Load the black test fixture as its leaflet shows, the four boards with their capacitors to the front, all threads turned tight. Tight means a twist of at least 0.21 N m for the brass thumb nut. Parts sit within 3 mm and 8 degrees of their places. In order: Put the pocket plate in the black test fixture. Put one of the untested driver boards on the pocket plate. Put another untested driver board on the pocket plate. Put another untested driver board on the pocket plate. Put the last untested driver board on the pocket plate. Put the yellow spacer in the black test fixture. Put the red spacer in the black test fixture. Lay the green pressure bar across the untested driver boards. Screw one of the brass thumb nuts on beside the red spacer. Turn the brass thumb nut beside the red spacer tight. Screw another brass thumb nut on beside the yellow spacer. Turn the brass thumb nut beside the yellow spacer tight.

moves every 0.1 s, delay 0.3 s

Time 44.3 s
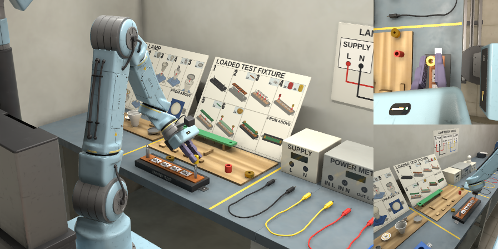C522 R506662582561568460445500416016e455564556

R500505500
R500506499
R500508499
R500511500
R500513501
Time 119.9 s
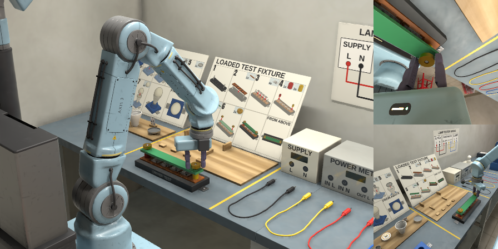C522 R509669586500600500596500527035e463563546

R494500504499446500500
R493500503499448500500
R492500502500448500500
R493500500500450500500
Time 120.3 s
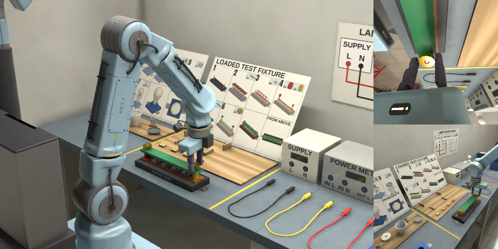C522 R507669588500600500548500588035e464563546

R493500498500450500500
R493500497500450500500
R494499496500451500500
R495500495500451500500
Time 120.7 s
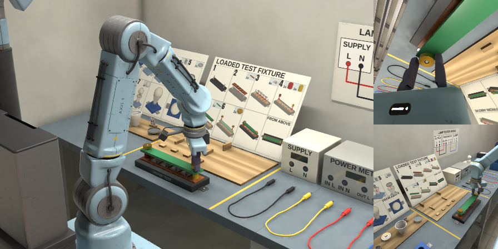C522 R504669589500600500472500596035e463563545

R496500494500451500500
R497500494500452500500
R498500494500452499500
R500500493500453499500
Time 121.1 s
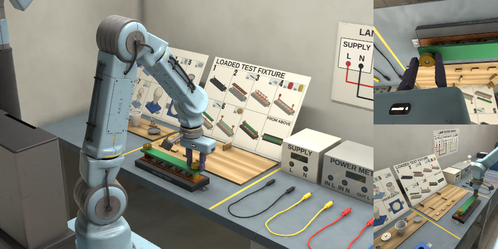C522 R502669587500600500414500551035e462562543

R501500493500453500500
R502500494500454500500
R503500494500453500500
R504500494500454500500
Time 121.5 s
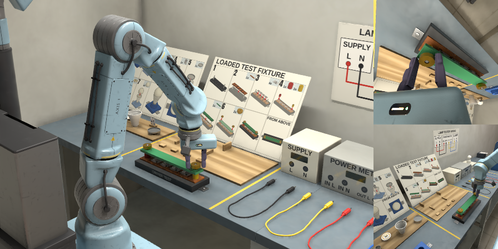C522 R501669584501600500402501481035e460562541

R505500495500455500500
R505500497500454500500
R506500498500453500500e507500496
R507500499500455500485
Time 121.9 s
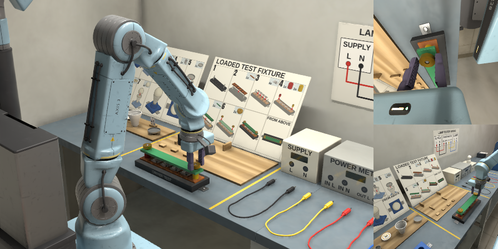C522 R503669581500600500438500422035e461562540

R505500500500469500500
R501500502
hold
R499500500
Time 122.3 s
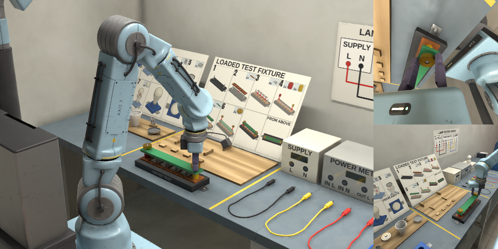C522 R505669581500600500500500400030e463562539

hold
R499500500500503500490
R497500500500518500500
R495500500500537500500
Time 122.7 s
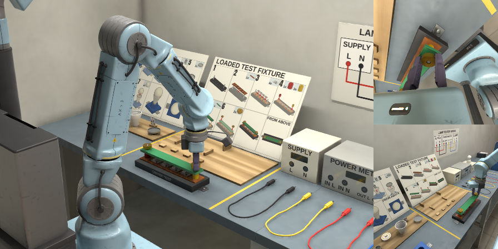C522 R506669581501600500504500400027e464562539

R494500501500546500500
R494500503500549500500
R495500504500549500500
R495500505500549500500
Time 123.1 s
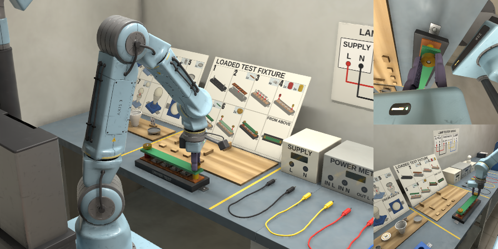C522 R504669581501600500468500405027e463562539

R496500506500549500500
R497500506500548500500
R499500507501549500500
R500500507501549500500
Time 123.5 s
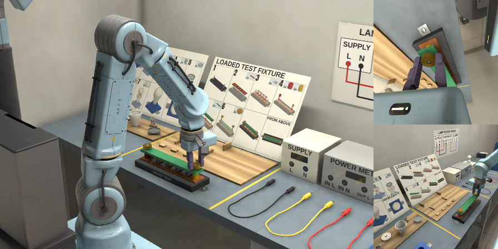C522 R502669583501600499413500451027e461562540

R501500507500549500500
R502500507501549500500
R503500506501548500500
R504500505501548500500
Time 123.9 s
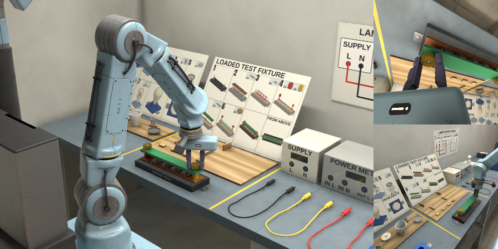C522 R502669585501600499403501523027e461562542

R506500505501550500500
R506500504500551500500
R507500502500550500500
R507500501501550500500
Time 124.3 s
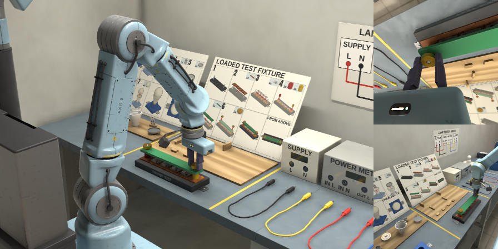C522 R503669587501600499444501583027e462562543

R507500500501551500500
R507500498501553500500
R507500497501553500500
R506500496500552500500
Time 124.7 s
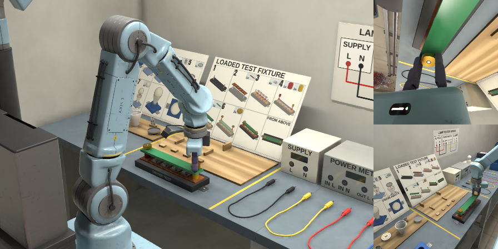C522 R506669588500600499517501599027e463563545

R505500495500552500500
R504500494500554500500e500500497
R502500493500552500500
R501500493500551500500
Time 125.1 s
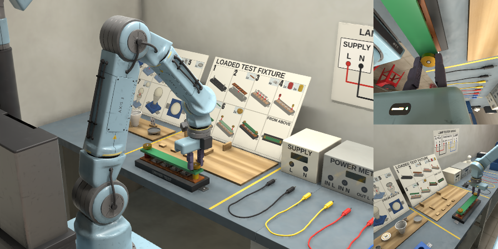C522 R508669587500600500583500556027e463563547

R500500493500551500500
R498500493500551500500
R497500494500547500500
R498500496500530500500
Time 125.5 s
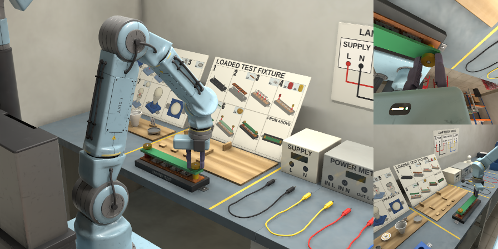C522 R509669584500600500598500481027e463563546

hold
hold
hold
R500500499500500500510
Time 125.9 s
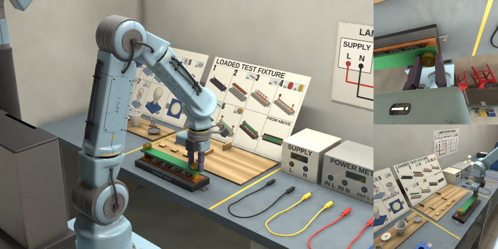C522 R508669583500600500573500432027e461563546

R500500499500500500508
hold
hold
R501500501500488500500
R504500502500469500500
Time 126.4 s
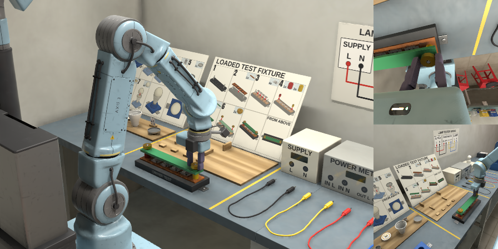C522 R508669582500600500573500432035e461563546

R505500504500456500500
R503500506500452500500
R501500507500450499500
R500500507500448499500
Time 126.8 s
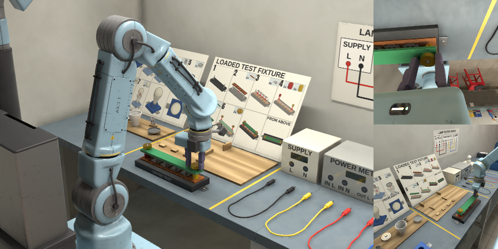C522 R509669583500600500587500450035e461563546

R499500507500448500500
R497500507499447500500
R495500507499446500500
R494500505500447500500
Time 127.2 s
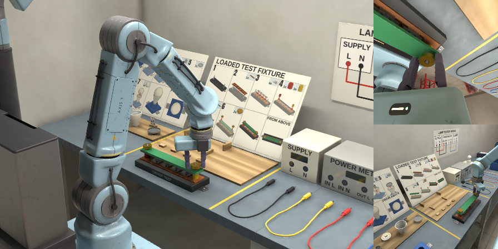C522 R509669586501600500597499522035e463563546

R494500504500448500500
R493500502500448500500
R492500501500449500500
R492500499500449500500
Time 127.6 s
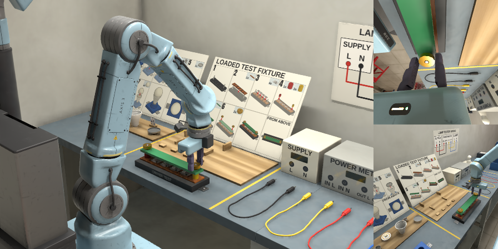C522 R507669588501600500551500586035e464563546

R493500498500450500500
R494500497500450500500
R495500496500451500500
R495500495500451499500
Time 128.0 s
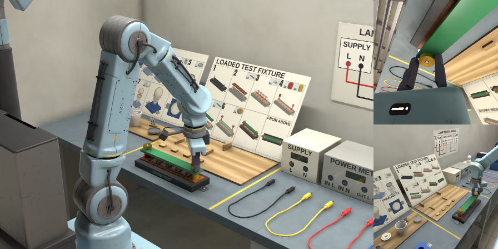C522 R504669589500600500476500597035e463563545

R496500494500451499500
R497500493499451500500
R499500493499453500500
R500500493500452500500
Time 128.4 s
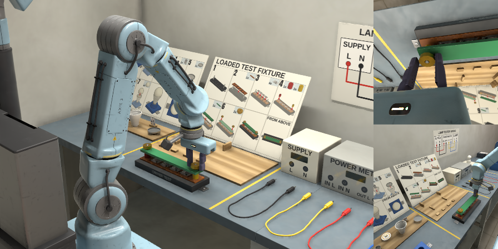C522 R502669587500600500416500555035e462562543

R501500494500454500500
R502500494500454500500
R503500494500454500500
R505500494500453500500
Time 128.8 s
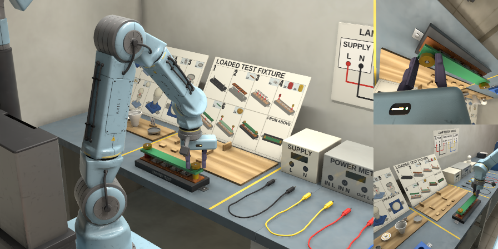C522 R501669584501600500401500484035e461562541

R506500496500453500500
R506500497500453500500e506500495
R506500497500452500500
R506500499500459500485
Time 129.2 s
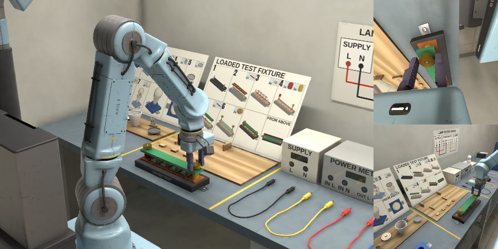C522 R503669581501600499435500424035e461562540

R503500502500476500500
R501500502
hold
R500500500500500500500
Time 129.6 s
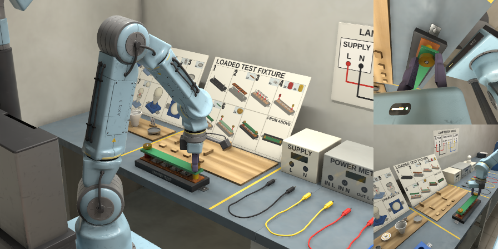C522 R505669581501600500497500400034e463562538

hold
R499500500500506500490
R497500500500525500500
R495500501500541500500
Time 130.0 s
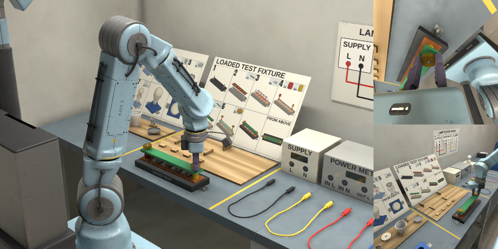C522 R505669581501600500504500400027e464562539

R495500502500547500500
R495500503500549500500
R495500504500549500500
R496500505501548500500
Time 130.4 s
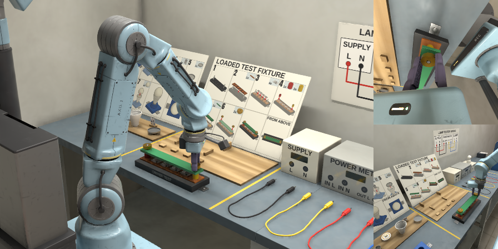C522 R505669581501600499480500402027e463562539

R497500505501548500500
R498500506500548500500
R499500506500548500500
R500500506501548500500
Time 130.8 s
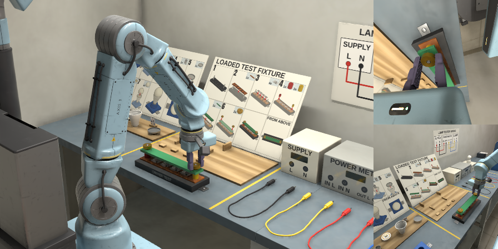C522 R503669583501600499419500441027e461562540

R501500506501549500500
R503500506500549500500
R504500505500549500500
R505500505500549500500
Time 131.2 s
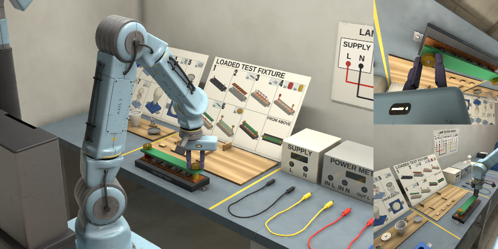C522 R502669585501600499402501519027e462562542

R505500504500549500500
R506500503501550500500
R507500502501551500500
R507500501500550500500
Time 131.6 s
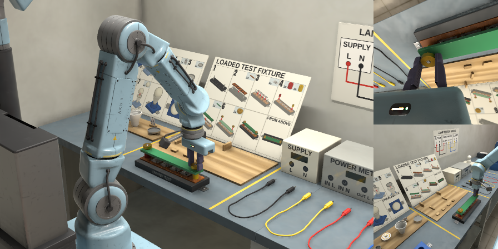C522 R503669587500600499441501580027e463563544

R507500499501551500500
R507500498501552500500
R506500497500553500500
R505500496500553500500
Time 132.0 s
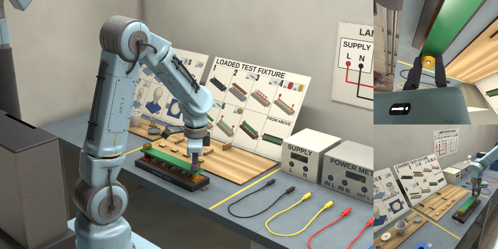C522 R506669588500600499513501599027e463563546

R504500495500552500500
R503500494500552500500e500499497
R502500493500553500500
R501500493500553500500
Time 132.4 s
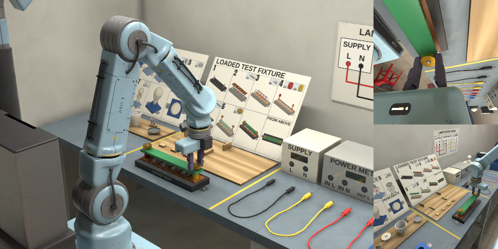C522 R508669587500600499581500559027e463563547

R499500494500550500500
R498500494500550500500
R498500495500543500500
R499500497500523500500
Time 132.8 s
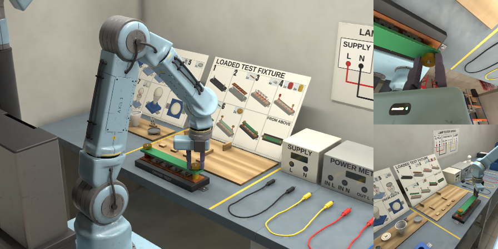C522 R509669584500600500599500484027e463563546

hold
hold
R500500499500500500510
R500500499500500500508
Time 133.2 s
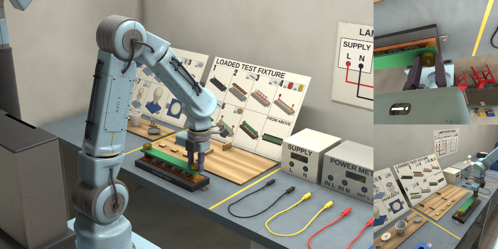C522 R508669582500600500574500433027e461563546

R500500500
hold
R500500500500498500500
R502500501500483500500
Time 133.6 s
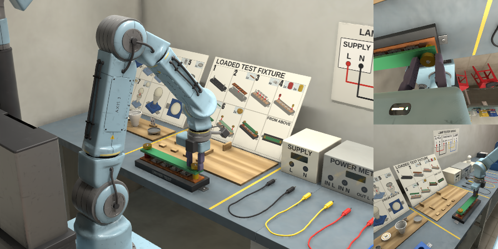C522 R508669582500600500573500432033e461563546

R504500503500464500500
R505500505500453500500
R503500506500449499500
R501500507500448499500
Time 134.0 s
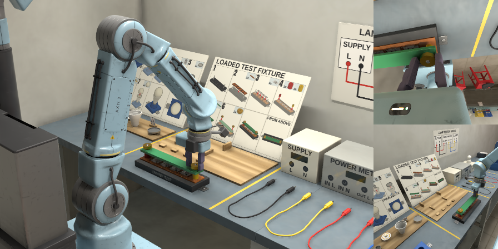C522 R508669582500600500580500440035e461563546

R499500508500447500500
R498500508500446500500
R497500507500447500500
R495500506499445500500
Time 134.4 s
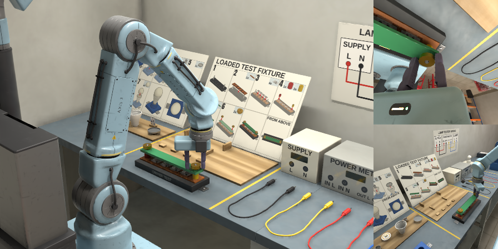C522 R509669585501600500600499509035e463563546

R494500505499445500500
R493500503500447500500
R492500501500448500500
R492500500500448500500
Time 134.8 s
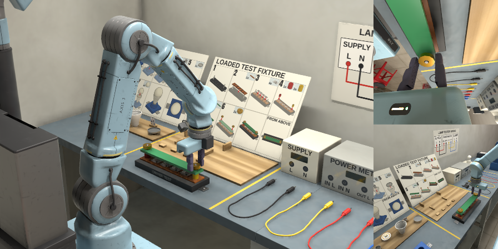C522 R508669588501600500560500580035e464563547

R493500499500449500500
R493500498500449500500
R494500496500450500500
R495500495500451500500
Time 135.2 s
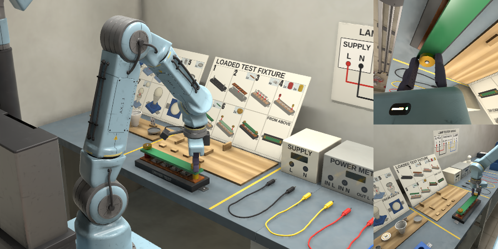C522 R505669589500600500486500599035e464563545

R496500494500451500500
R496500494500451499500
R498500494500454499500
R499500493500454500500
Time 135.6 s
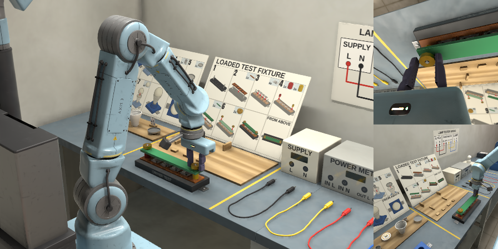C522 R502669587500600500421500562035e462562543

R501500493500452500500
R502500493500453500500
R503500494500453500500
R504500495500458500485
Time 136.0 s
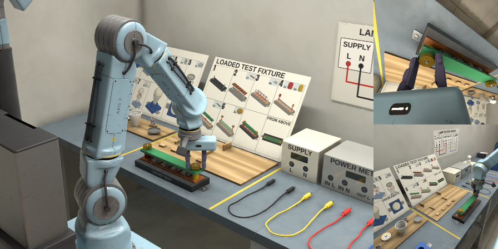C522 R501669585501600500400501503035e461562541

R503500498500474500500
R502500501
hold
hold
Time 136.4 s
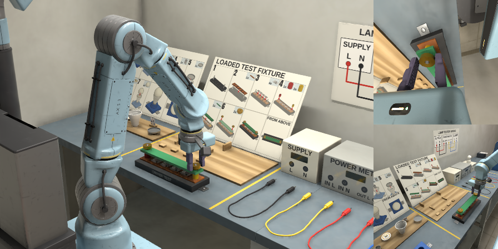C522 R502669582500600500422500437035e461562540

hold
R499500501500505500490
R498500502500523500500
R497500504500540500500
